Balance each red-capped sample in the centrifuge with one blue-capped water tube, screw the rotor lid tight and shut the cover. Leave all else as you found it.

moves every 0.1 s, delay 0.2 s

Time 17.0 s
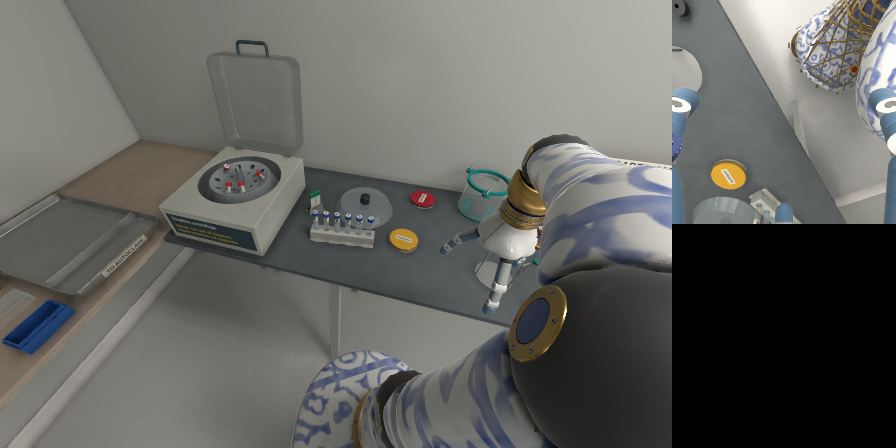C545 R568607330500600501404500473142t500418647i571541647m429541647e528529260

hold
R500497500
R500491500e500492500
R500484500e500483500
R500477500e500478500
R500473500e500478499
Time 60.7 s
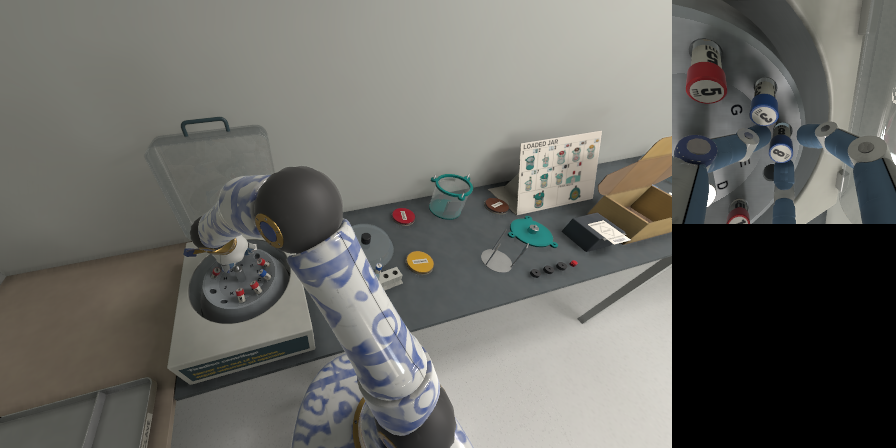C545 R423648373486587547532459585026t500479647i518510646m482511647e485545306

R507462490494499498500t500499500i501501500m499500500
R511458494490498496500
R522466497488494494500
R537484497489489494500
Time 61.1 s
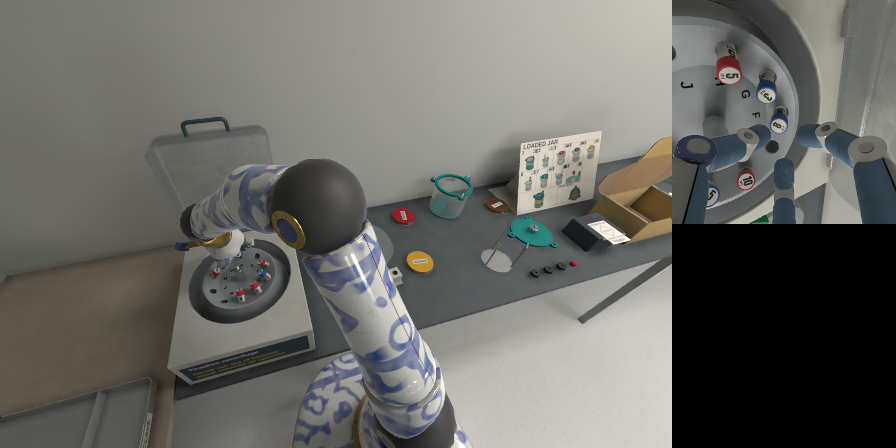C545 R425636368487589545531461587027t500479647i519511646m482511647e492540302

R549500497492486494500
R554506497493485494500
R553508497493485494500
R553509497494484494500
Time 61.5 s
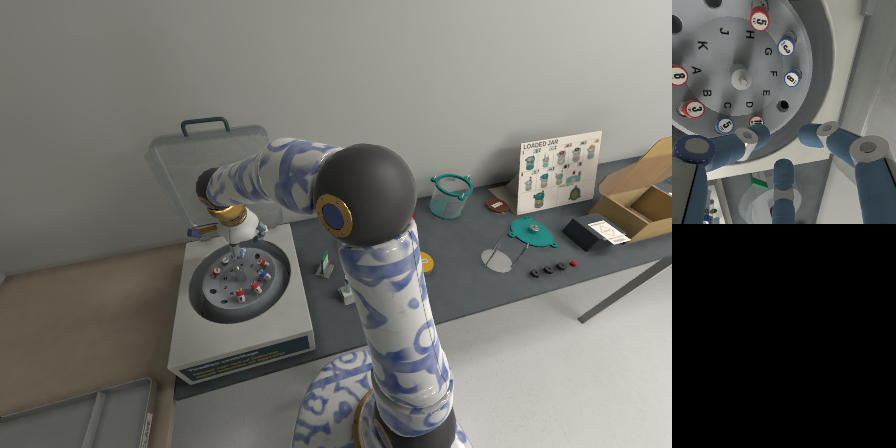C545 R438628366489595531515471594028t500478647i519511646m481511647e503536301

R553509497494484494500
R553508497494485494500
R553509497493485494500
R552509497493484494500
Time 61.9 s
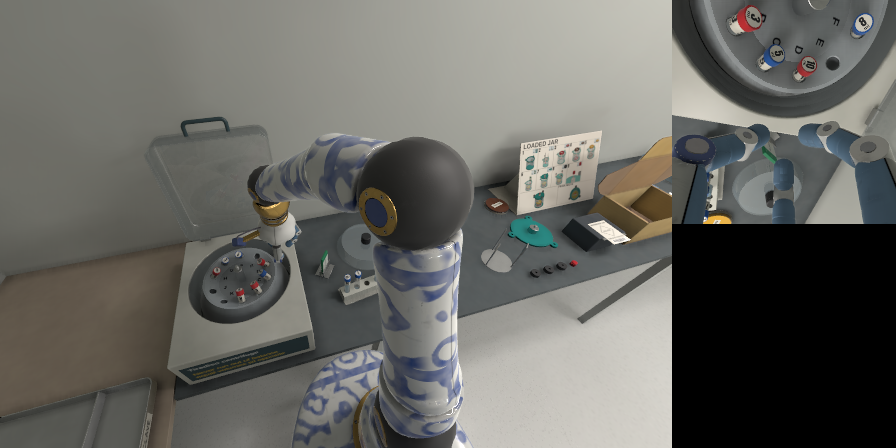C545 R460632365491597521491478597028t500478647i519511646m481511647e512533297

R551512497494484495500
R550517497494483495500
R546523497494484495500
R540527497494484495500
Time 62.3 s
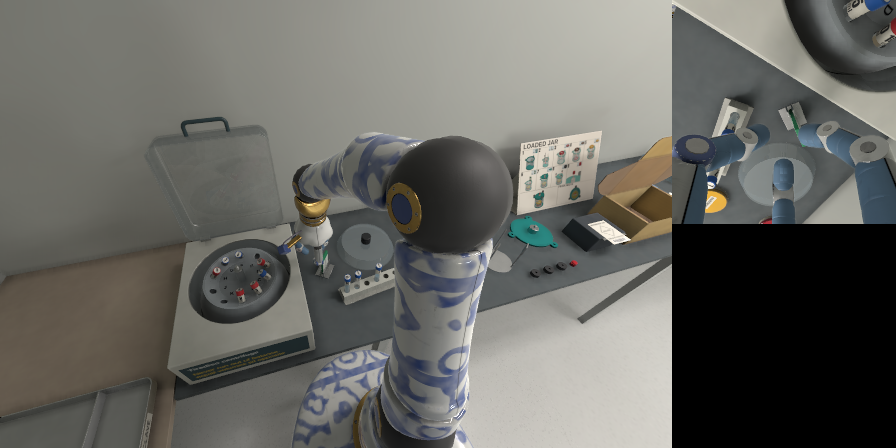C545 R482636363495599511468488594028t500478647i519511646m481511647e518532295

R532527498494487496500
R522522498496490498500
R512514499498494499500
R505505499
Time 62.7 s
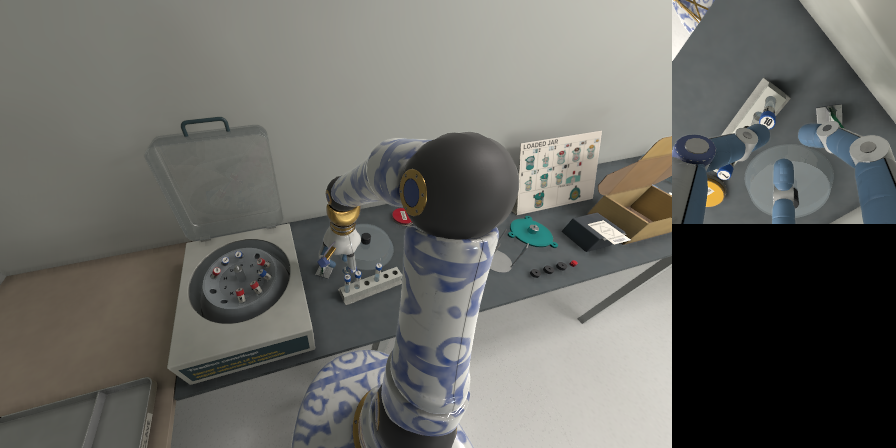C545 R499647362499600502448498585028t500478647i519511646m481511647e522534301

R501501500
hold
hold
R500508500e504503507
R500516499
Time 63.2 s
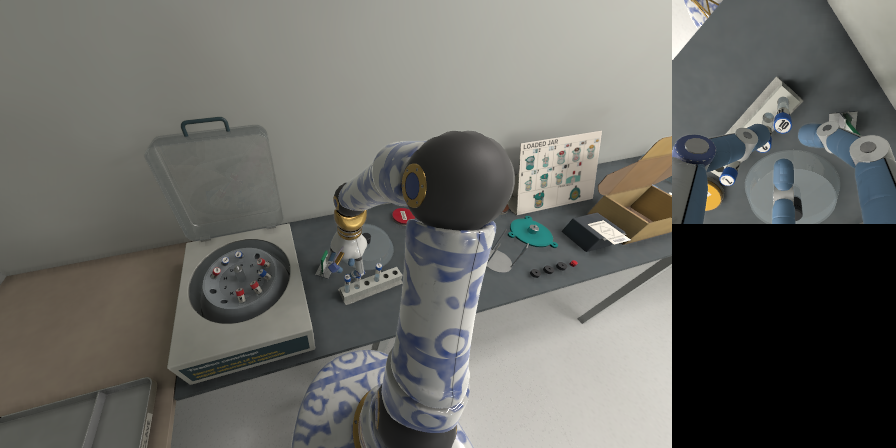C545 R502650362500600500444500583028t500478647i519511646m481511647e523535304

R500520499
R500518499
R500516499
R501513500
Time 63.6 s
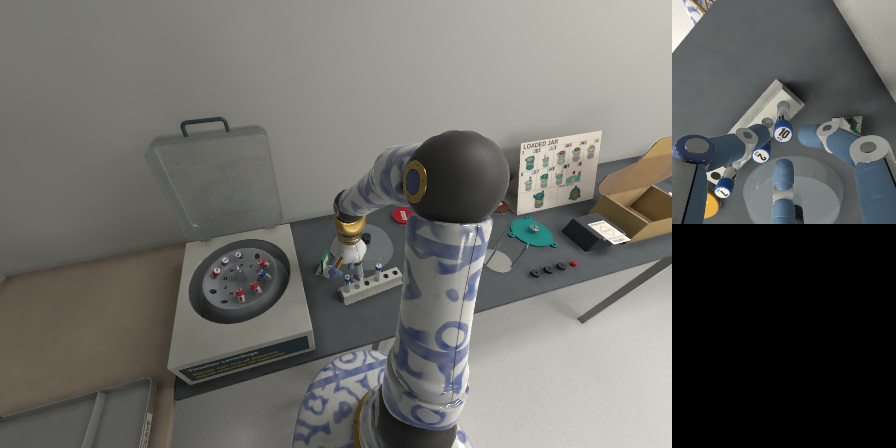C545 R502656361500600500444500583028t500478647i519511646m481511647e524536308

R500508500
hold
hold
Rt500503500i498499500m502499500
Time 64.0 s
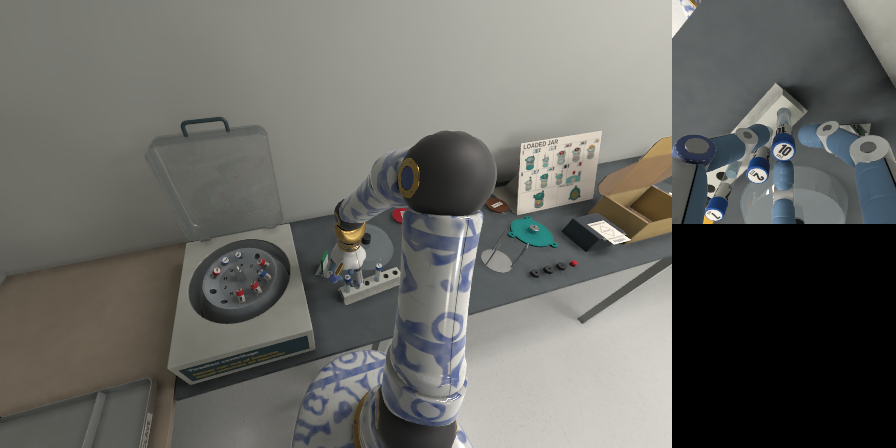C545 R502661361500600500444500583028t500478647i519511646m481511647e524538311

Rt500505500i496498500m504498500
Rt500505500m504498500
Rt500505500i496498500m504498500
Rt500505500i496498500m504498500
Rt500505500i496498500m505497500
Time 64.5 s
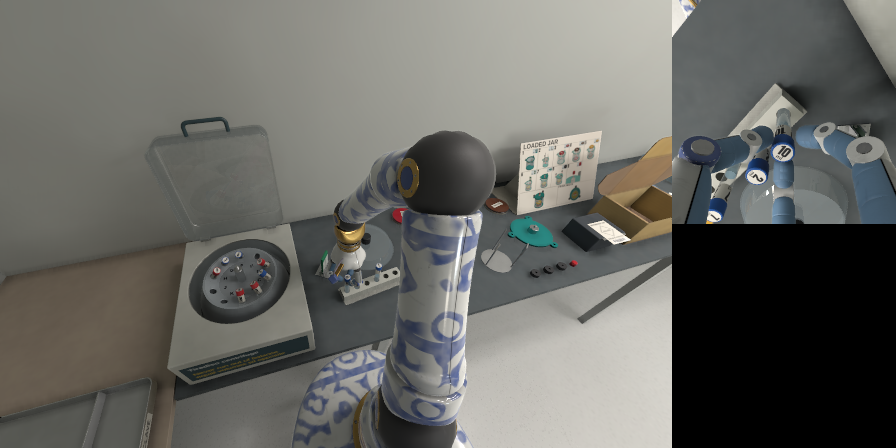C545 R502661361500600500444500583021t500482647i517510646m484509647e524538311

Rt500501500i500499500m501499500
Rt500506497i492495496m508495495
Rt500512493i485491491m516491490
Rt500517491i480488487m521488487
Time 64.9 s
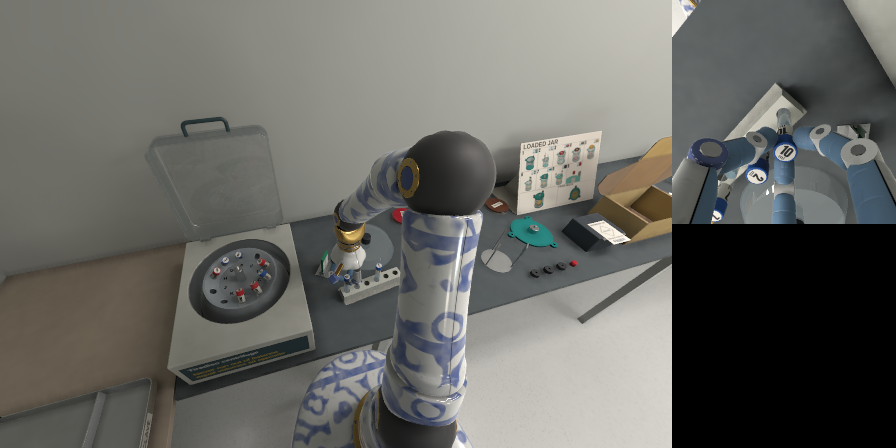C545 R502661361500600500444500583017t500485647i515509647m485509648e524538311

R500498500m520488487
R500489500t500515492i481489488
R500479500t500512493i484491490m516490490
R500469500t500510495i487493493m513492492
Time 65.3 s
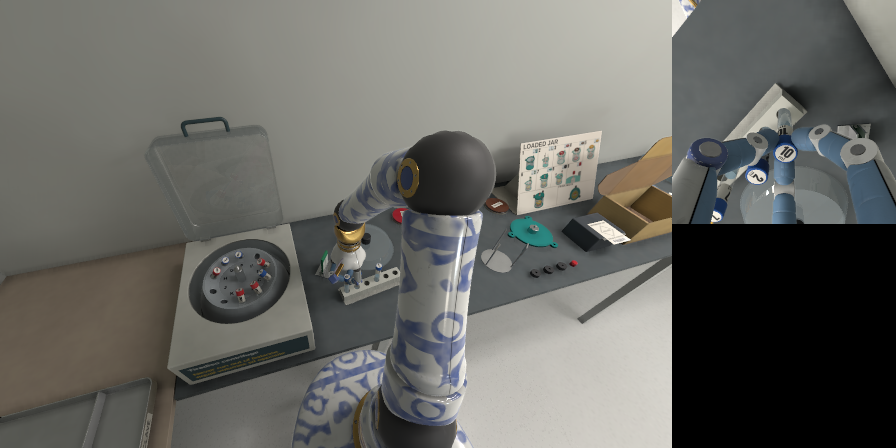C545 R502661361500600500444500583014t500486646i514508646m487508646e524538311

R500462501
R500455501t500511494i486492492m515492491
R500453500t500513494i484491491m517490490
R500461500t500514492i482490489m519489488
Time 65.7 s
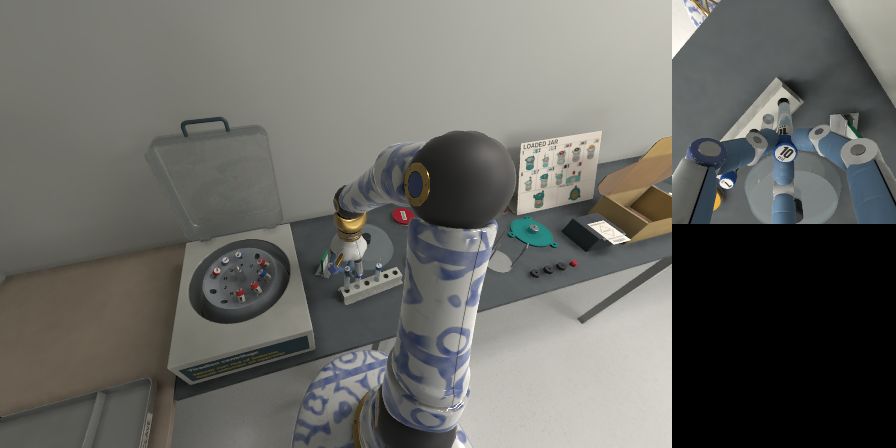C545 R503649362500600501444499583014t500486646i513508646m486508646e524534303

R500473500t500515492i481489488m520489488
R500486501
R500495500
Rt500510495i487493493m514492492
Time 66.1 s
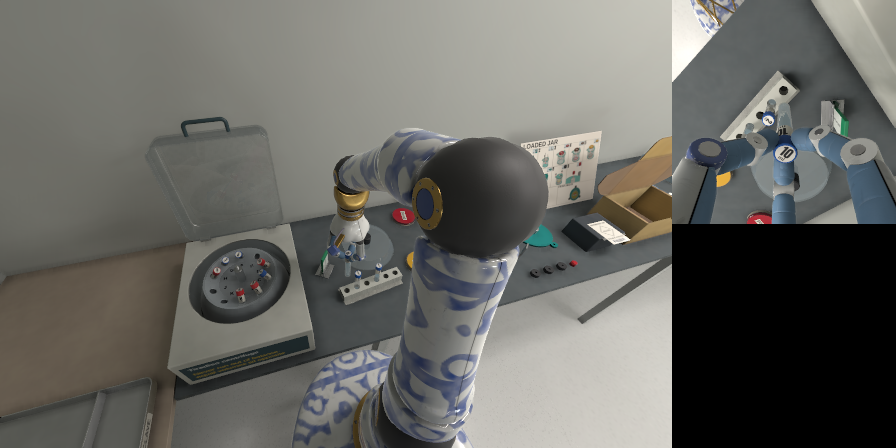C545 R502633362500600501444499583014t500486646i513508646m487508646e523531293

hold
R499499499499500500500
R494491497499500501500
R488481493498500503500
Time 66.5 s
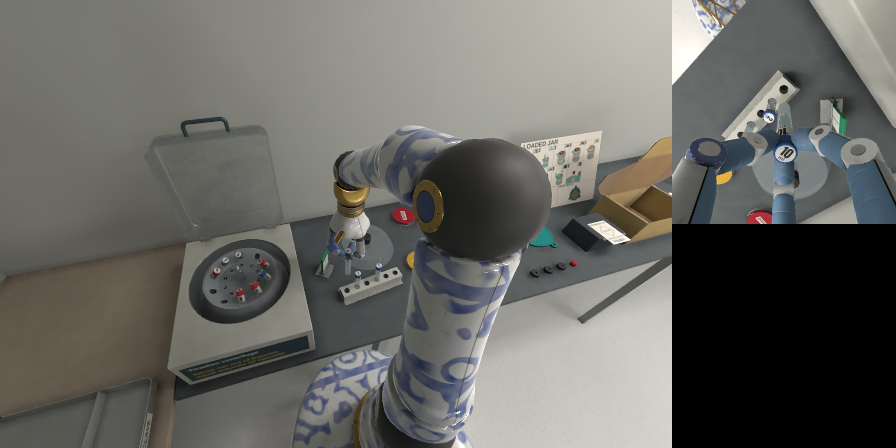C545 R502632361500600500444500583014t500486646i513508646m486508646e523531293

R480470489497500504500
R473464485496500506500t500511495i486492492m515492492
R466465481495501507500t500512494i484491491m517491490
R462470479495501507500t500514493i482490489m519489489
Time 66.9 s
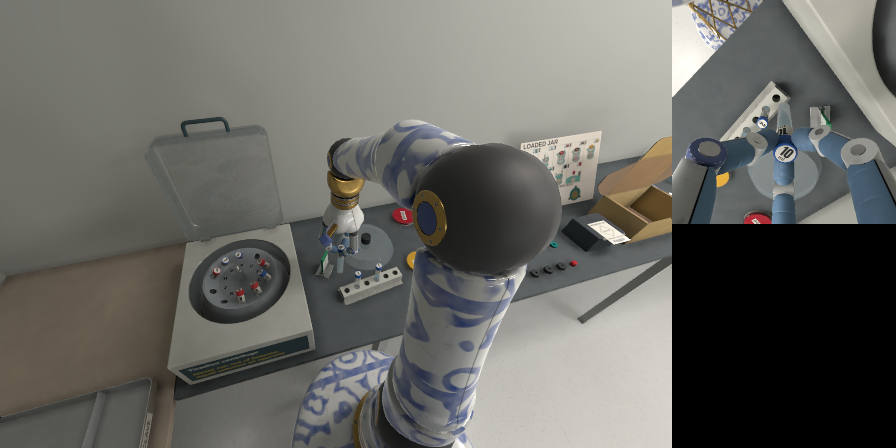C545 R496623358496600497443500582014t500486646i513508646m486508646e522530289

R462480479495500507500t500515492i481489488m520489488
R464490481496500506500
R465498483496500506500
R462500486496500506500t500512494i484491491m517491490
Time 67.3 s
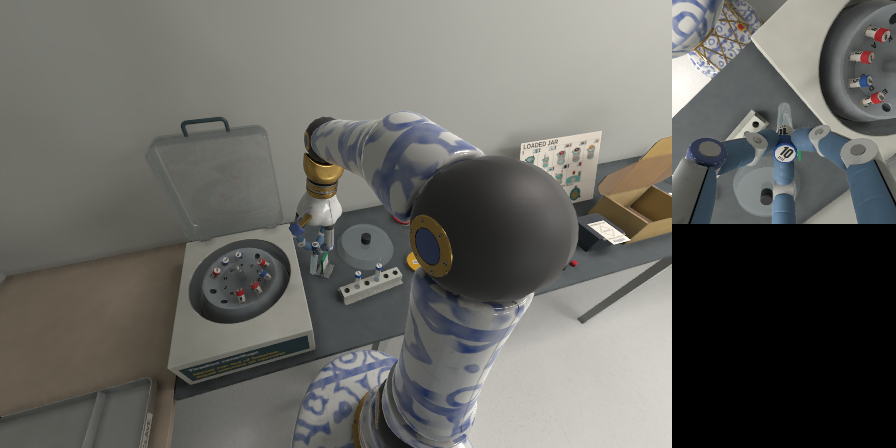C545 R481612349486599491444500583014t500486646i513508646m487508646e520529283

R455502493495500507500t500511495i486492492m515492492
R448502500495501507500t500512493i484491490m517491490
R445504508495501507500t500514493i482490489m519490489
R445504514495500508500t500515492i481490488m520489488
